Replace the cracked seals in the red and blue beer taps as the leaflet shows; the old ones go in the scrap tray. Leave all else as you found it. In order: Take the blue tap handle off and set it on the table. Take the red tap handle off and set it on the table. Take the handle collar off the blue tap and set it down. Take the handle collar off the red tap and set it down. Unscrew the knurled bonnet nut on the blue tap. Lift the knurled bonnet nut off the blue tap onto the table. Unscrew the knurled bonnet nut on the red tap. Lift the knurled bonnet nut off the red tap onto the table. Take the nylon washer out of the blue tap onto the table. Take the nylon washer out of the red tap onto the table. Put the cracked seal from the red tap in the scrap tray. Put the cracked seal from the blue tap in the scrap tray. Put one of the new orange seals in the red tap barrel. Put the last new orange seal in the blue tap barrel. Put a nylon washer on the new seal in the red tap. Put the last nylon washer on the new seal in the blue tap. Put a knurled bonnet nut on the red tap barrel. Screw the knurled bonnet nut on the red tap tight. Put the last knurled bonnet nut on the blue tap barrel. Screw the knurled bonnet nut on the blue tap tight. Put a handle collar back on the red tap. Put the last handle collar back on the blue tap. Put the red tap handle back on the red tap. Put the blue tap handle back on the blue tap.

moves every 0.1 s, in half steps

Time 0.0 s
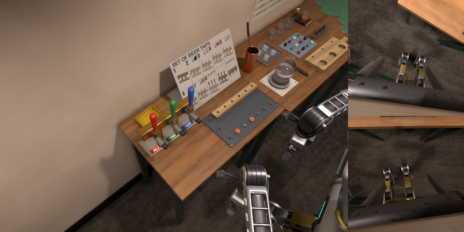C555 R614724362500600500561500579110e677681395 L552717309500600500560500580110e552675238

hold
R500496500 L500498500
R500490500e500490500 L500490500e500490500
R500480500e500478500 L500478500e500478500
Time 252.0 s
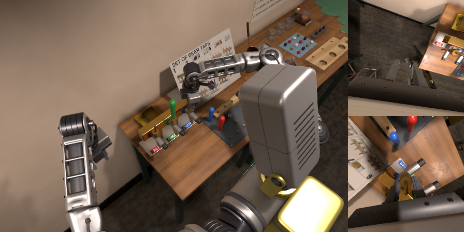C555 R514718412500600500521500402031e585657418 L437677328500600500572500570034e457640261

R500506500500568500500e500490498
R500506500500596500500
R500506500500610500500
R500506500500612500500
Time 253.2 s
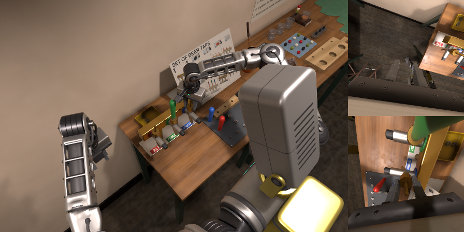C555 R514718412500600500410500544031e584651416 L437677328500600500572500570034e457640261

R500506500500584500500
R500506500500554500500
R500506500500528500500
hold
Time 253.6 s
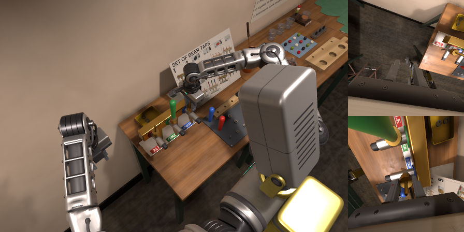C555 R514718412500600500438500579031e584649416 L437677328500600500572500570034e457640261

hold
R500506500500500500510
hold
hold
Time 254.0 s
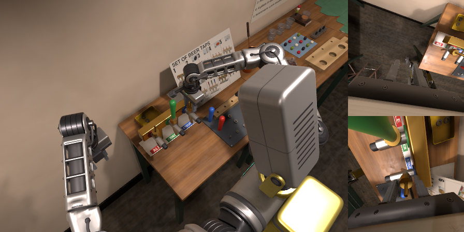C555 R514719412500600500438500579041e584650416 L437677328500600500572500570034e457640261

hold
R500498500500498502500
R500500500500484500500
R502500500500464500500
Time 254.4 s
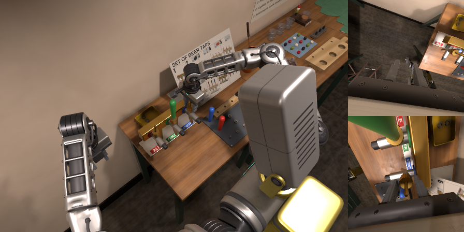C555 R514719412500600500432500573041e584650416 L437677328500600500572500570034e457640261

R500500500500432500500e502500500
R500500500500404500500
R500500500500392500500
R500500500500390500500
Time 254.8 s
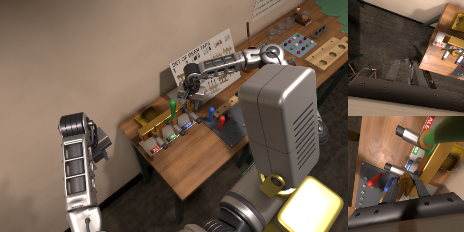C555 R514719412500600500403500522041e585651416 L437677328500600500572500570034e457640261

R500500500500388500500
R500500500500388500500
R500502500500388500500
R500500502500388500500e502508502
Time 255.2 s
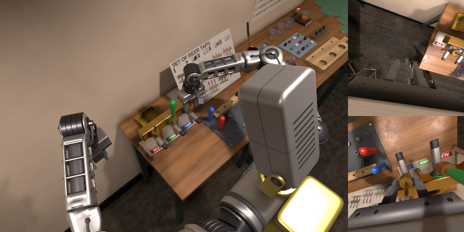C555 R514719412500600500424500435041e585654417 L437677328500600500572500570034e457640261

R500500500500388500500
R500500500500388500500
R500500500500388500500
R500500500500394500500e502502500
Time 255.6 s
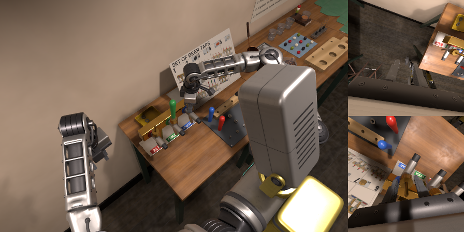C555 R514719412500600500486500401041e585656418 L437677328500600500572500570034e457640261

R500502500500418500500
R500500500500446500500
R500500500500474500500
hold
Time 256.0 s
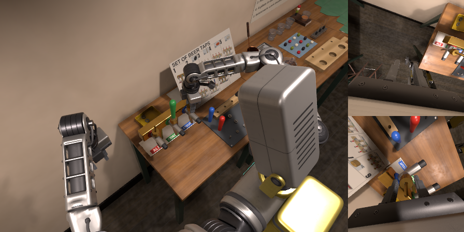C555 R514719412500600500530500405041e585657418 L437677328500600500572500570034e457640261

hold
R500500500500500500460
R500500500500500500460
R500500500500500500460
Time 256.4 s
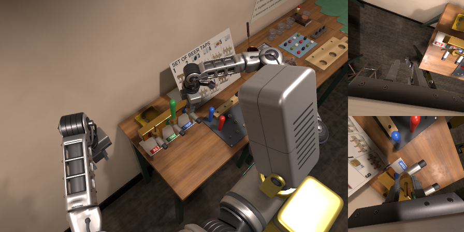C555 R514719412500600500530500405031e585657418 L437677328500600500572500570034e457640261

hold
R500500500500504500500
R500500500500518500500
R500500500500536500500
R500500500500568500500
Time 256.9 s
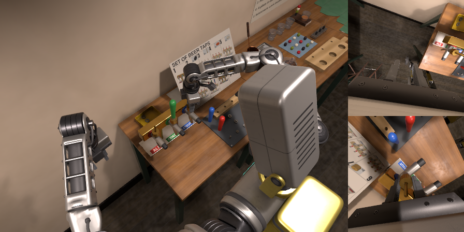C555 R514719412500600500517500401031e585657418 L437677328500600500572500570034e457640261

R500500500500596500500
R500500500500608500500
R500500500500610500500e500488498
R500500502500612500500
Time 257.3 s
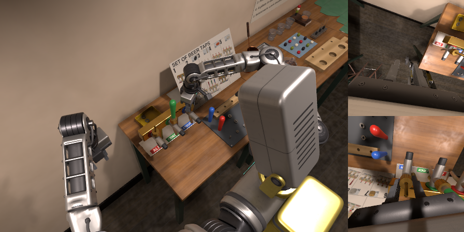C555 R514719412500600500445500417031e585655417 L437677328500600500572500570034e457640261

R500500502500612500500
R500500502500612500500
R500500502500612500500e499486496
R500500502500612500500
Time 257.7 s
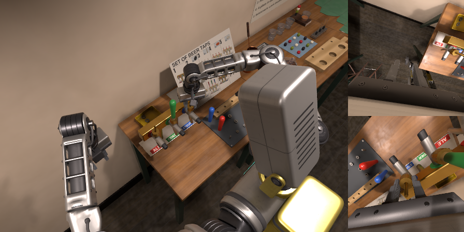C555 R514719412500600500401500484031e585653417 L437677328500600500572500570034e457640261

R500500502500612500500
R502500502500612500500
R502500502500608500500
R502500502500584500500
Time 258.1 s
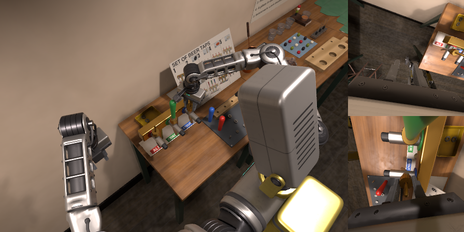C555 R514719412500600500421500561031e585651416 L437677328500600500572500570034e457640261

R502500502500554500500
R502500502500526500500
hold
hold
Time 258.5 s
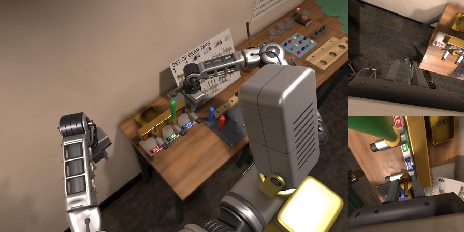C555 R514719412500600500439500579031e584650416 L437677328500600500572500570034e457640261

R502500502500500500511
hold
hold
hold
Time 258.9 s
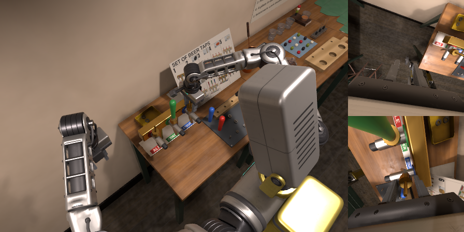C555 R514719413500600500439500579042e585650416 L437677328500600500572500570034e457640261

R500500498500496500500
R500500498500482500500
R500498500500464500500e498494498
R500498500500432500500
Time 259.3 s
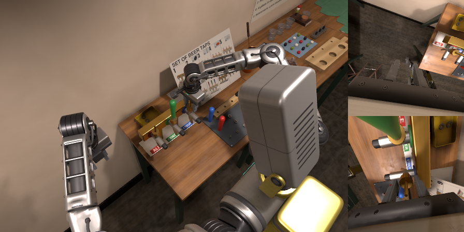C555 R514719412500600500432500573042e585650416 L437677328500600500572500570034e457640261

R500500500502404500500
R500502500500392500500
R500500500500388500500
R500500500500388500500
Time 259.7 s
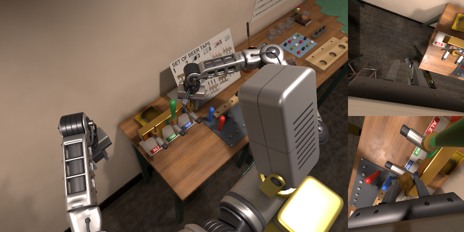C555 R514719412500600500401500512042e585652417 L437677328500600500572500570034e457640261

R500500500500388500500
R500500500500388500500
R500500500502388500500e502506502
R500500500500388500500
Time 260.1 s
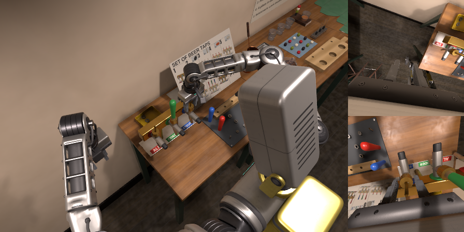C555 R514719412500600500431500427042e585655417 L437677328500600500572500570034e457640261

R500500500500390500500
R500500500500390500500
R500500500500392500500
R500500500500418500500
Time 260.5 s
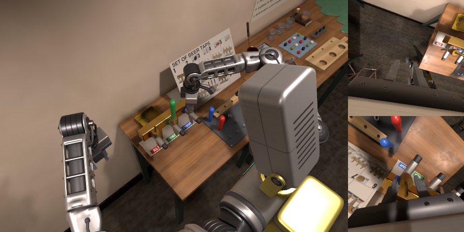C555 R514719412500600500505500400042e585657418 L437677328500600500572500570034e457640261

R500500500500448500500e498500500
R500500500500474500500
hold
hold
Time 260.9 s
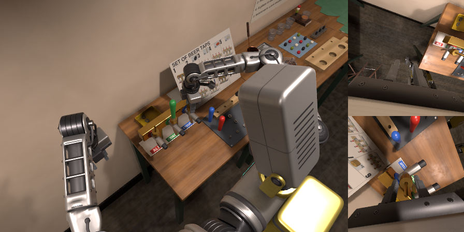C555 R514719412500600500530500404042e585657418 L437677328500600500572500570034e457640261

R500500500500500500460
R500500500500500500460
R500500500500500500463
hold
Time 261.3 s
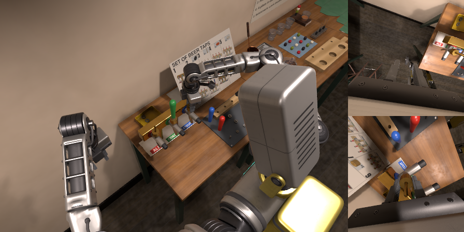C555 R514719412500600500530500405032e585657418 L437677328500600500572500570034e457640261

R500500500500502500500
R500500500500516500500
R500500500500536500500
R500500500500568500500
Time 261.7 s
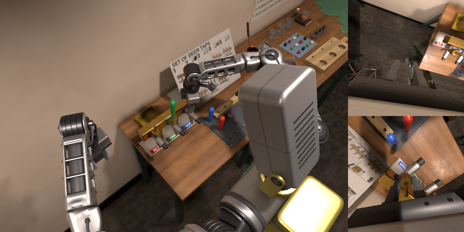C555 R514719412500600500511500401032e585657418 L437677328500600500572500570034e457640261

R500500500500596500500e498490498
R500500500500610500500
R500500500500612500500
R500500502500612500500
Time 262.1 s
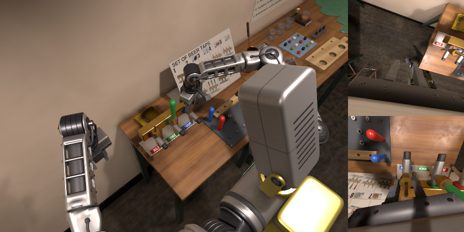C555 R514719412500600500445500417032e585655418 L437677328500600500572500570034e457640261

R500500502500612500500e499484496
R500500502500612500500
R500500502500612500500
R500500502500612500500
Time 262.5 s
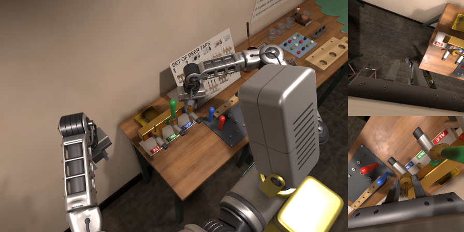C555 R514719412500600500400500495032e585653417 L437677328500600500572500570034e457640261

R500500502500612500500
R502500502500612500500
R502500502500608500500
R502500502500582500500
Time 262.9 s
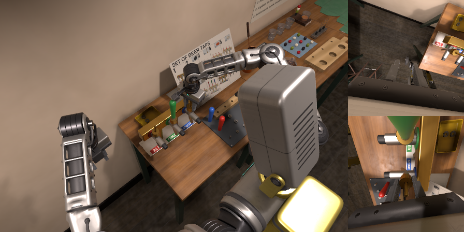C555 R514719412500600500426500567032e584651416 L437677328500600500572500570034e457640261

R502500502500554500500
R502500502500526500500e498492498
R502500502500508500500
hold
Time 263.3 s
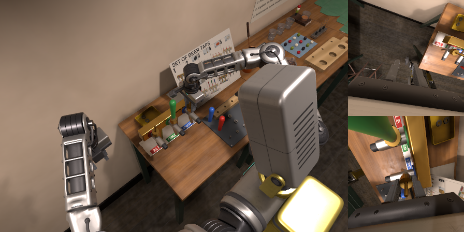C555 R514719412500600500438500579032e584649416 L437677328500600500572500570034e457640261

hold
R502500502500500500510
hold
hold
